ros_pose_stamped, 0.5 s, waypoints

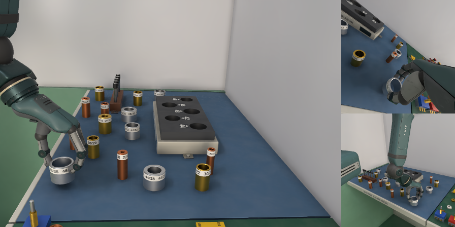R 357 -239 51, 0 0 -100, 75 -66 0, 40, tips 16 19 124, 24 73 125, 7 74 125. Camera 284 -807 356, 45 83 -34, 89 -46 5
pose: {position: {x: 0.3567, y: -0.2393, z: 0.0514}, orientation: {x: 0.911, y: 0.413, z: 0.001, w: 0.001}}
gripper: {position: 0.0395}
thumb: {thumb_x: 0.0156, thumb_y: 0.0189, thumb_z: 0.1243}
index: {index_x: 0.0241, index_y: 0.0733, index_z: 0.1250}
middle: {middle_x: 0.0065, middle_y: 0.0735, middle_z: 0.1253}

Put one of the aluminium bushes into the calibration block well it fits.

pose: {position: {x: 0.4240, y: -0.1956, z: 0.1002}, orientation: {x: 0.867, y: 0.498, z: 0.001, w: 0.002}}
gripper: {position: 0.0250}
thumb: {thumb_x: 0.0153, thumb_y: 0.0254, thumb_z: 0.1233}
index: {index_x: 0.0237, index_y: 0.0697, index_z: 0.1244}
middle: {middle_x: 0.0065, middle_y: 0.0693, middle_z: 0.1244}
